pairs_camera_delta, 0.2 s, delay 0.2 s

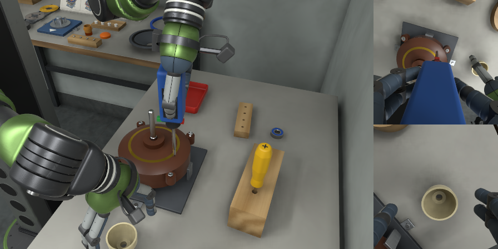R -113 188 582, 4 79 62, -73 44 -52, 103, tips 0 -61 146, 12 59 147, -12 59 147. L -24 -40 574, -11 71 70, -16 68 -71, 35, tips 0 26 144, 12 -26 146, -12 -26 146. Base. Camera 597, 0 -75 -66

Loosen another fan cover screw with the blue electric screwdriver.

R: position x=+44 y=-16 z=-24 rotation rx=-12.3 ry=+3.1 rz=-23.0 grip=+24 thumb thumb_x=+0 thumb_y=-14 thumb_z=-1 index index_x=+0 index_y=+15 index_z=-1 middle middle_x=+0 middle_y=+15 middle_z=-1 | L: position x=-9 y=+30 z=-8 rotation rx=-0.4 ry=+0.0 rz=-0.1 grip=-15 thumb thumb_x=+0 thumb_y=-38 thumb_z=-19 index index_x=+0 index_y=+36 index_z=-17 middle middle_x=+0 middle_y=+36 middle_z=-17 | base forward=+0 left=+0 turn_left=+0.0
